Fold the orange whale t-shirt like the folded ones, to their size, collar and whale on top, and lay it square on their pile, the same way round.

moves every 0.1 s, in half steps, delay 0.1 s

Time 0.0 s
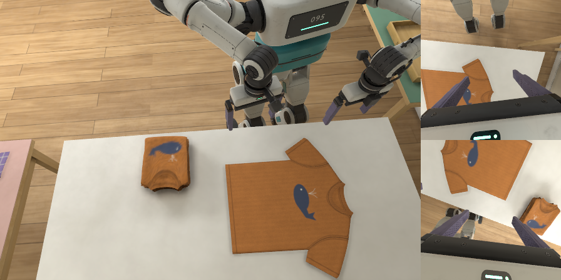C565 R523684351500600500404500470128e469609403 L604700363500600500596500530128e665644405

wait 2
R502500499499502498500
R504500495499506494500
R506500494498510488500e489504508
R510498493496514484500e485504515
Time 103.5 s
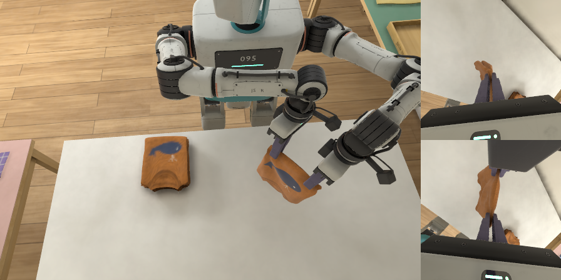C565 R538680318487596477435474429008e473624348 L561680298479596484436474427008e625642357

R485496463494472506500 L506496486494470506500e514492513
R485496460494470506500 L504496486494470506500
R487494459493470504500 L505494488494468506500
R489494458493470504500 L505496488493468504500
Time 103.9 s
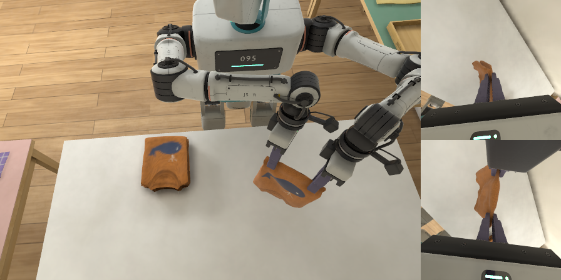C565 R535680311489595471451469418008e469625347 L562680295480595476454469417008e628641359

R489496458491470505500 L502496487493468504500
R488498457490470503500 L502496487493468504500
R490498456492468502500 L502496487492468502500
R491496455492468502500e476502497 L501496488492468502500
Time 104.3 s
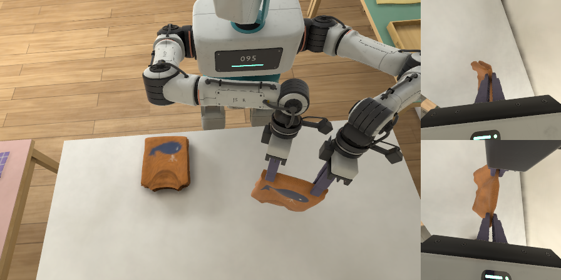C565 R532679300496593462475463411008e464627345 L562679292486593465479462410008e628640360

R492496456492470502500 L498496488492468502500
R492496456492470502500 L498498488492468502500
R494496455491468500500e476520490 L498498488493468499500
R496496454491470500500 L498496488493470499500
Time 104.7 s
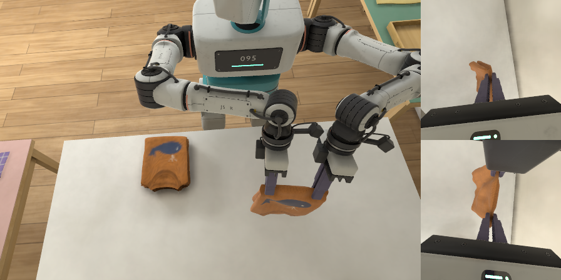C565 R531678290504590457497457410008e459629344 L562678289495590457501457410008e626638359

R497498456491470500500 L496496488491470500500e483484493
R498498458493470499500 L497498490491470500500e480484493
R498498458492472498500 L494498489493472499500e476486490
R500498457492474498500 L495498487495472498500
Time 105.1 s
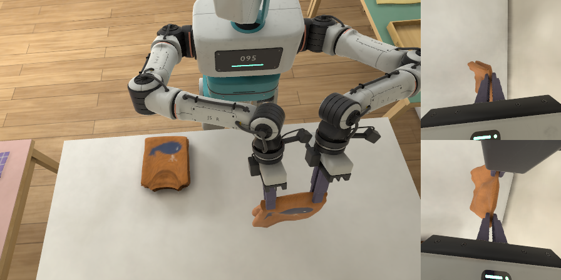C565 R531678282514588454514453413008e454633343 L561678287504588452518452414007e621635357

R501498459493474499500 L493498488495472498500
R500496462495474498500 L494498489493472499500
R502498465494476497500 L494498489492474498500
R503498467494476497500 L492498489494476497500
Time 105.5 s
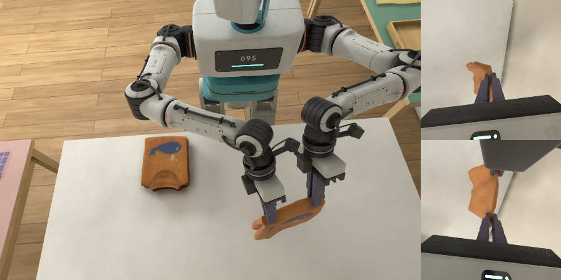C565 R531677272525585454531448420008e452637342 L559677284517585450536447423007e614632354

R503500467494478497500 L493498490496478497500
R504498469494480497500 L493500490496478497500
R504498473495480498500 L494500489495480498500
R505498475495482498500 L493498490495482498500
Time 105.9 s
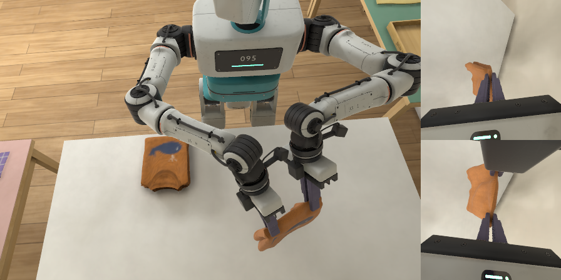C565 R532677266533583456541445427008e452640341 L558677282525583450546445430007e607631351

R505498475496484497500 L493498492496484497500
R502500478496486497500 L494500494496486497500
L497500495497490499500
R501500497 L499500498
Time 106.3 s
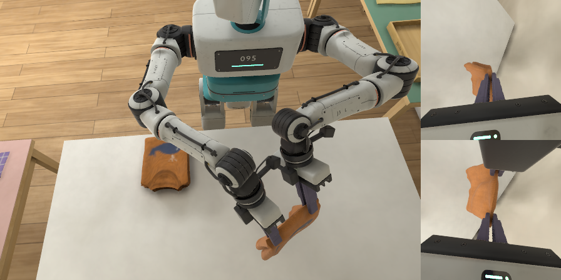C565 R532677262538582457547443433008e453643340 L557677281532582452552442437007e601631349

hold
hold
hold
hold
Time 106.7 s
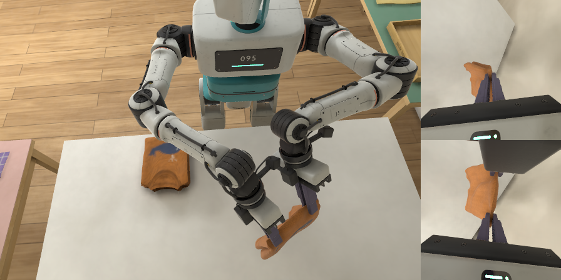C565 R532677262538582457547443433008e453643340 L557677281532582451552442437007e601631349

R500498500500498500500
B499500496
R500500500 B498500487
B497500475
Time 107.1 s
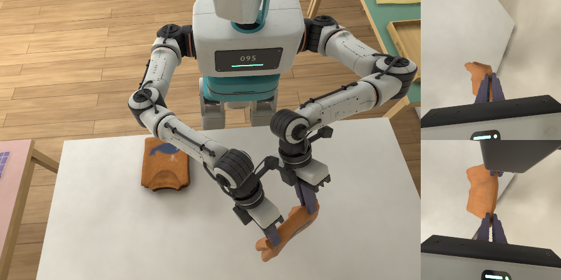C565 R530677262538582457546443432008e452643341 L555677280530582451551442436007e600631348

R496500500 B495500462
R496500500 L496500500 B493500451
B491501442
R498498501 B490501434
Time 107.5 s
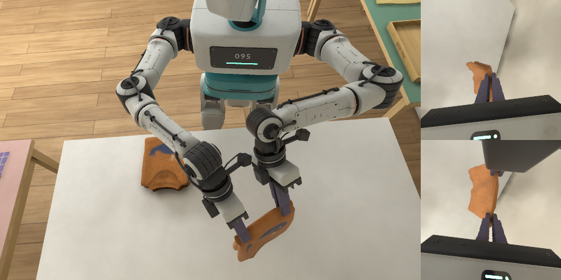C565 R505677265531582452536443426008e440643355 L533677280523582447541442429007e587631341

L500498500 B490501429
R498500501500502500500 L498498501500502500500 B490500426
B490500425
L500500500 B489501426
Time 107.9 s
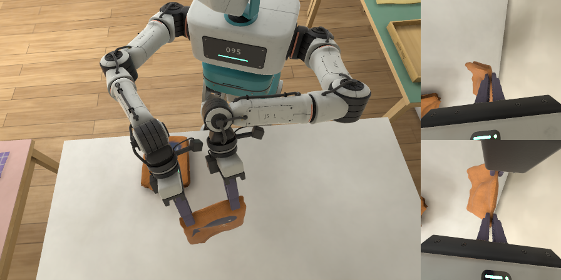C565 R465677280518582445516443420008e425643380 L495677287509582443522443421007e566631332

B490501430
B491501436
B492500444
B493500454
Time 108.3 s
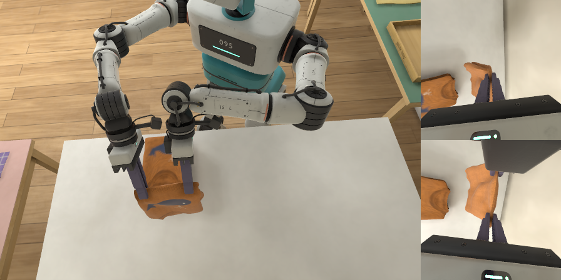C565 R438677297507582443501443418008e418643404 L469677298498582442506442418007e546631329

R502500499 L503500501 B495500465
L504500498 B497500477
R504500498 B499500490
R504500498 L504500498
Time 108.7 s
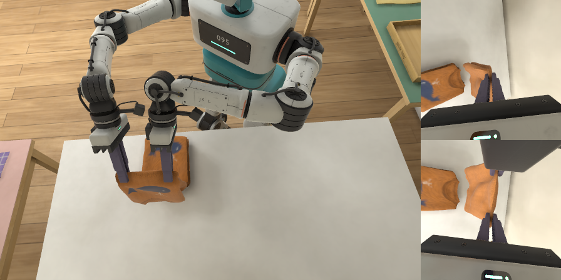C565 R431677303504582442496443418008e416643413 L462677302495582442502442418007e539631329

hold
hold
hold
R500500500
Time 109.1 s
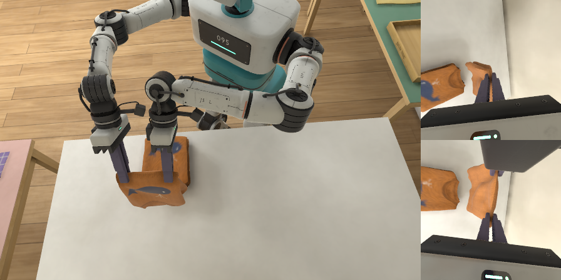C565 R431677302504582443496443418008e417643412 L462677302495582443502443418007e539631329

hold
hold
hold
hold
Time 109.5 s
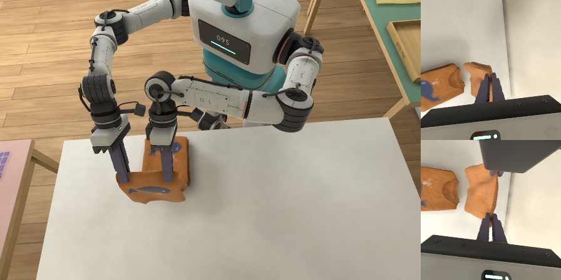C565 R431677302504582443496443418008e417643412 L462677302495582443502443418007e539631329

hold
hold
hold
hold
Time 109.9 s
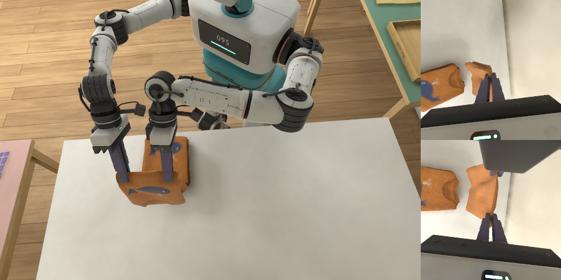C565 R431677302504582443496443418008e417643412 L462677302495582443502443418007e539631329

hold
hold
R498508496500498500500 L499508498500498500500
R498514492 L499516494500496500500
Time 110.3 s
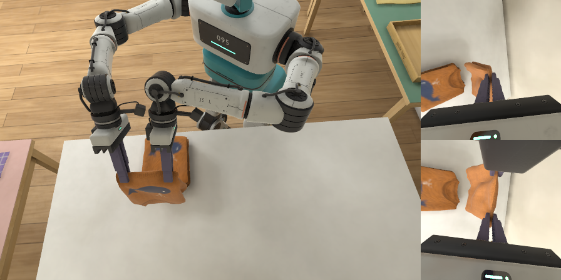C565 R431678302504582443496443418008e417643412 L462677302495582443502443418007e539631329

R497520490500498500500 L498520492
R498522492498496501500 L497520495500498500500
R498522492 L498522496497496499500
R496522493498498501500 L498524496
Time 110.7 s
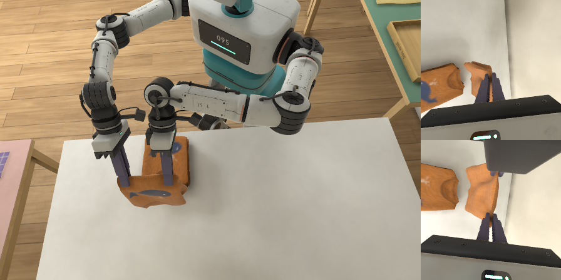C565 R431682300505581442498442418008e417646411 L462682301497581442505442419007e538633328

R498526492497498499500 L498526496500498500500
R498528492499496498500 L498526496500498500500
R497530495 L496528497498496501500
R496530497498498501500 L496532502
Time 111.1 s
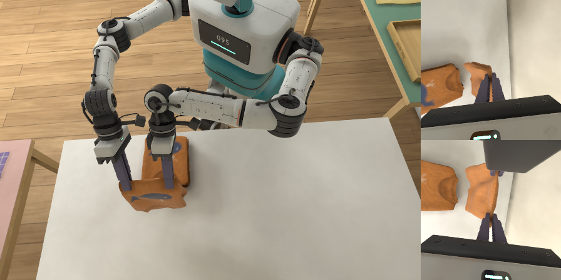C565 R430688299507581442500442419008e417650411 L461688300498581441507441419007e537637328

R497532499496498502500 L496534502497498499500
R496536502497498499500 L499536503497498499500
R498534501497498499500 L499534503
R498530505 L498528505
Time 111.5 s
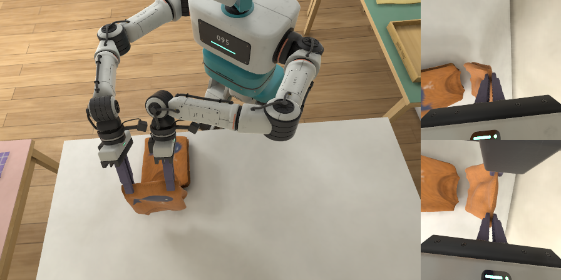C565 R430697299508580440502440420008e414654412 L461697301499580440508440420007e535640327

R500522516e483506518 L499524519500498500500e490504503
R500520530e476502527 L498518530e489498506
R499516537 L499514537
R499514539 L500514538
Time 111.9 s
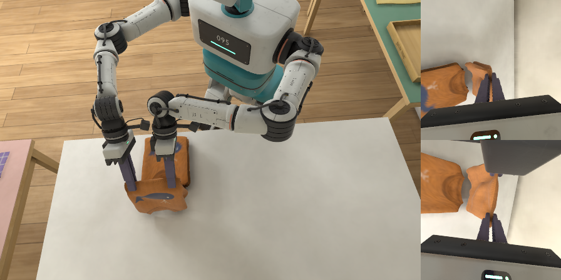C565 R430700304507580440502440420008e409656418 L460700306499580440508440420007e533641328

R499514539 L500514538
R498514538 L499512539
R499512537 L499514539
R499514537 L499514537
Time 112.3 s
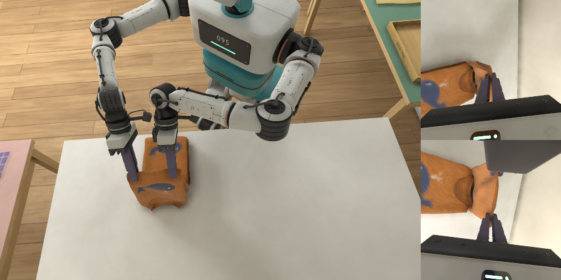C565 R429703313507580440502440420008e403657425 L460703315499580440508440420007e530642329

R499516537 L499516537
R499518537 L499518537
R499520537 L498520535
R498522535 L500520534499500498500
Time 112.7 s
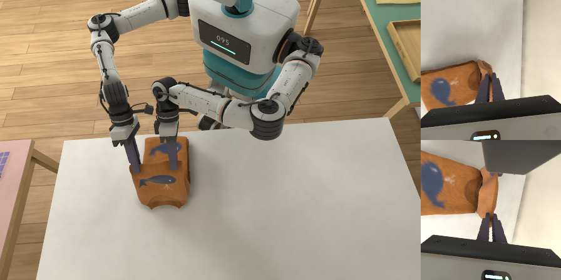C565 R429707321508580440502440420008e399659432 L460707323499580440508440420007e527644330

R497522533 L500522534
R500522534499500498500 L498524535
R500524534 L500524534
R499524532e488504532 L499522532498500501500e482502512
